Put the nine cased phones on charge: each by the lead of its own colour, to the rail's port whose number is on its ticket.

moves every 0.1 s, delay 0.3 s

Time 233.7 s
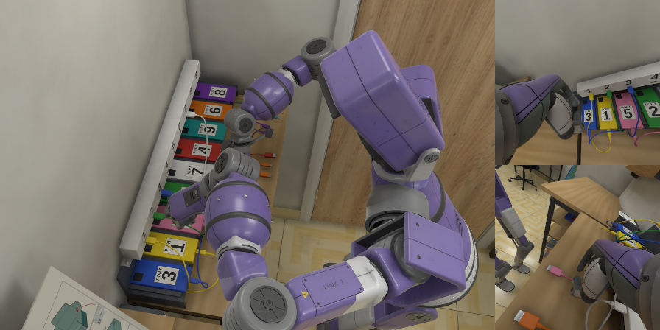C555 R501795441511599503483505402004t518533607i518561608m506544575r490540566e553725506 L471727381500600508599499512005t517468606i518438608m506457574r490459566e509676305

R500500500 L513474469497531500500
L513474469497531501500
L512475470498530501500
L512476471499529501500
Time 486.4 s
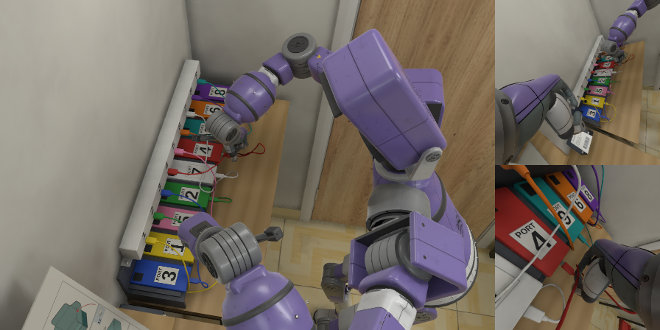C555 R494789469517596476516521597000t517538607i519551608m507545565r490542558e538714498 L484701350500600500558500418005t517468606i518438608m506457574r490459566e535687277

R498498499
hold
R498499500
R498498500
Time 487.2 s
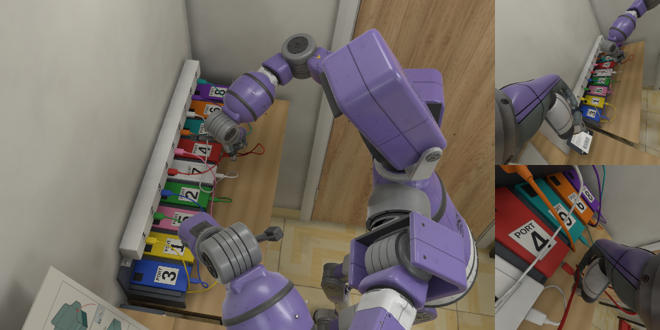C555 R493789469517596477516521597000t517538607i519551608m507545565r490542558e538714498 L484701350500600500558500418005t517468606i518438608m506457574r490459566e535687277

hold
hold
hold
hold
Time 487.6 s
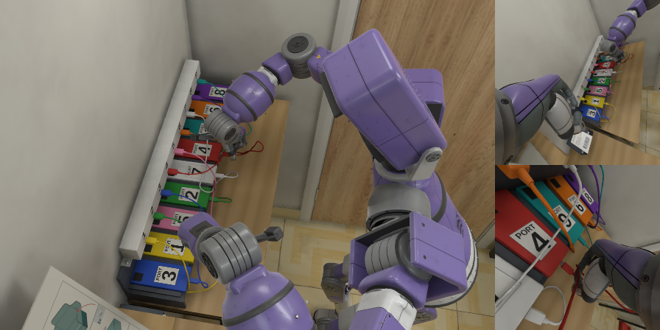C555 R493788469517596477515520597000t517538607i519551608m507545565r490542558e538714498 L484701350500600500558500418005t517468606i518438608m506457574r490459566e535687277

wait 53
Rm500500501
R499499500499500500500t501507496i501493496
R498499499499500499500t501508496m500500499r500500499
R497499500m500500498
R495500500t502509495i502492495r500501498
R494500501t502511494i502490494
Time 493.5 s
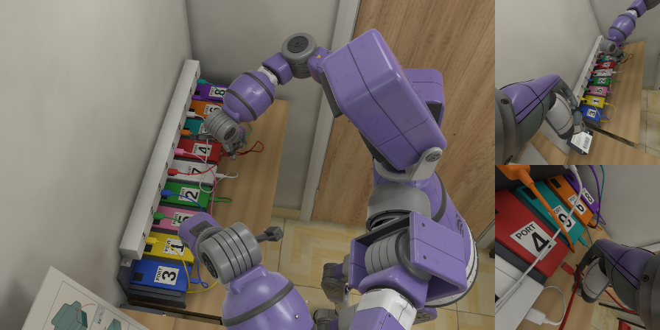C555 R493788469518596477515521597000t517538607i519551608m507545566r490542558e538714498 L484701350500600500558500418005t517468606i518438608m506457574r490459566e535687277

R493500501t503512493i503489492
R492499501t503514492i503488491m500501499
R491499501t504516490i503487489
R490499502i503486489
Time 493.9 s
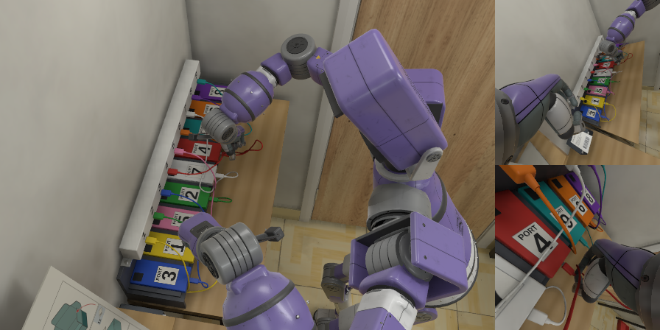C555 R492788469519595477515521597000t516538607i519550609m507545564r490543556e537714497 L484701350500600500558500418005t517468606i518438608m506457574r490459566e535687277

R490500502
R488499502t504516490e495495496
R487498501
R486498500i503485488
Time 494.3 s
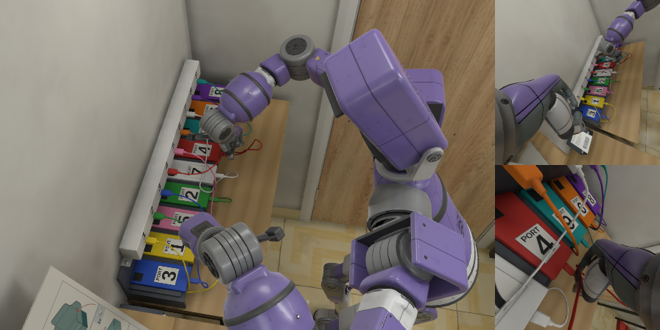C555 R491789470519595477515520597000t514538608i519550609m507546563r490543556e536715496 L484701350500600500558500418005t517468606i518438608m506457574r490459566e535687277

R485498500
R483498500
R482498500
R497501500500500500500
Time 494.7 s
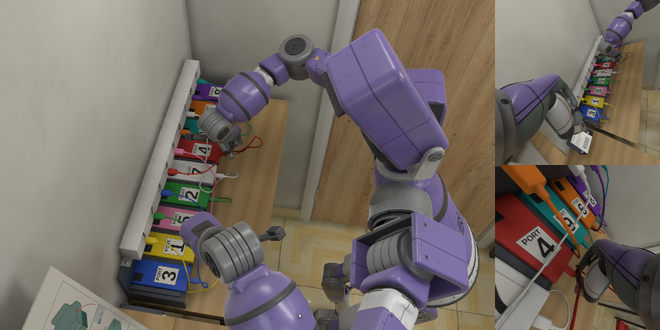C555 R490789470520595477516520597000t511539608i519551609m507546563r490543556e535714495 L484701350500600500558500418005t517468606i518438608m506457574r490459566e535687277

hold
hold
hold
hold
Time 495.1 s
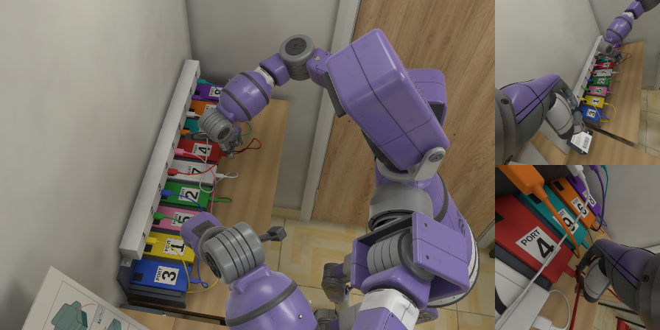C555 R490789470520595477516520597000t512539608i519550609m507546563r490543556e536714496 L484701350500600500558500418005t517468606i518438608m506457574r490459566e535687277

hold
R499501500500500500500
hold
hold
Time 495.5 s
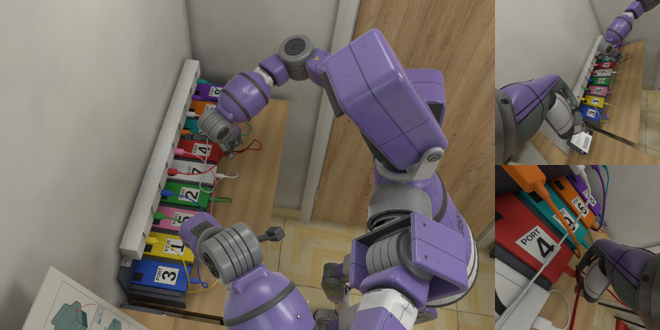C555 R490789471520595477516520597000t512539608i519550609m507546563r490543556e535714496 L484701350500600500558500418005t517468606i518438608m506457574r490459566e535687277

R498500500t507517490
hold
R500500500
hold
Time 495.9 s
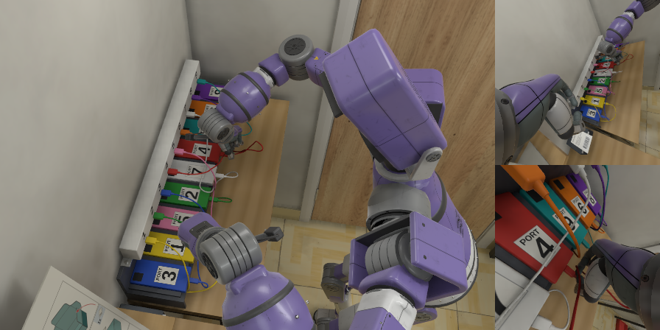C555 R490789470520595477516520597000t512539608i520550608m507546563r490543556e536714496 L484701350500600500558500418005t517468606i518438608m506457574r490459566e535687277

hold
hold
R499501500
R498501500t507513491i502489491m500499502r500499501
R496500500t506504496i500500496m500498506r500499505
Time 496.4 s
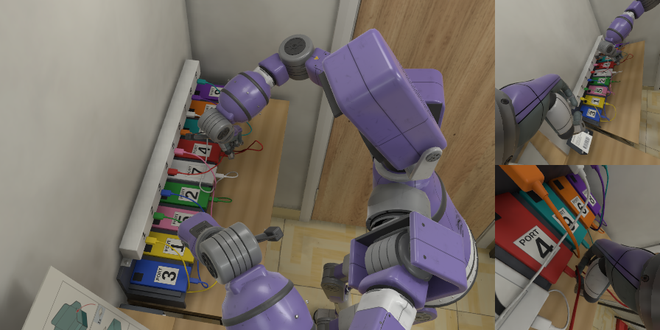C555 R490789471520595477516520597000t512539608i520550608m507546563r490543556e536714496 L484701350500600500558500418005t517468606i518438608m506457574r490459566e535687277

R495500500t506496498i499509499m500500508r500497509
Rt505494499i498511500m499499509
Rt506494500i498511501r500499505
Rt503496500i499506501r500500502
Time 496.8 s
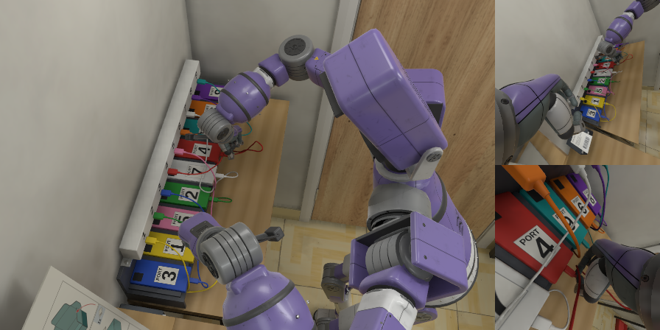C555 R490789470520595477516520597000t512538607i519551607m507544566r490542559e536714496 L484701350500600500558500418005t517468606i518438608m506457574r490459566e535687277

Rt504497500i500501500
Ri500499500m500500501
R499500500t504499501
R500500500t504500500i500499500
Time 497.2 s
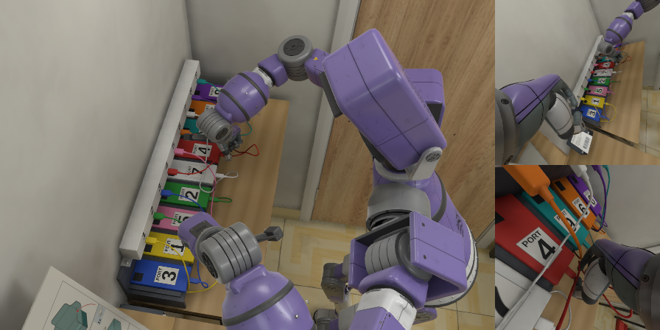C555 R489789471520595477516520597006t516532606i518563608m506543574r490540566e535714496 L484701350500600500558500418005t517468606i518438608m506457574r490459566e535687277

R501497500t504501500
R503494500t504501500
R506488500
R509480500500499500500
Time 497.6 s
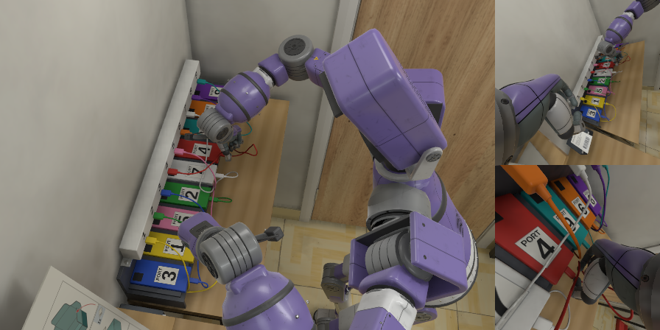C555 R490789471520595477516520597006t518531606i518562608m506543574r490540566e536714496 L484701350500600500558500418005t517468606i518438608m506457574r490459566e535687277

R511470498500495500500t498501500
R513461496501491500500t497501500e509477510
R511454495501484501500t497501500e507463508
R508450495502477502500e509457507
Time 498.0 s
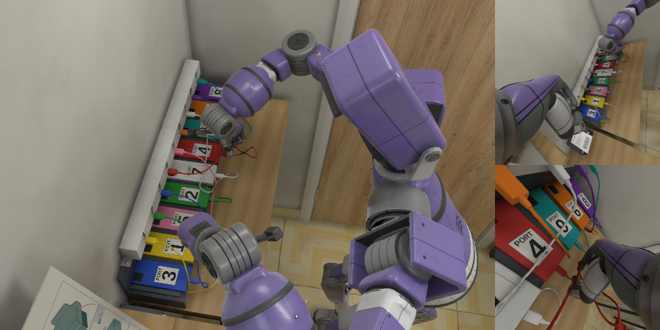C555 R493782471520595477515520597005t521532606i518561608m506543574r490540566e538712498 L483701350500600500558500418005t517468606i518438608m506457574r490459566e535687277

R505450496502472502500e512465507
R503450497502469503500e516473509
R502456497501469503500e518481510
R502460496501468504500e520482509
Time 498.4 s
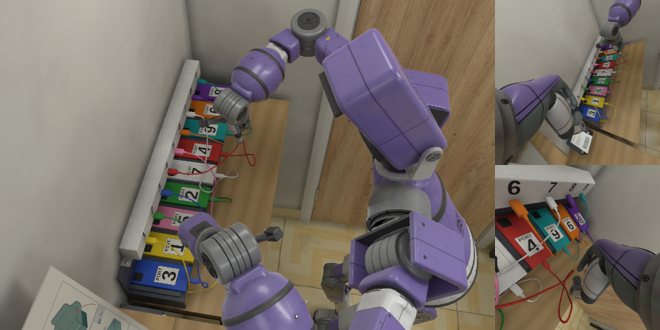C555 R497762469522596486487518598005t518533606i518561608m506543574r490540566e541698502 L484701350500600500558500418005t517468606i518438608m506457574r490459566e535687277

R502464496500468504500
R503468496500468504500
R503471496499468504500
R503470496499468504500
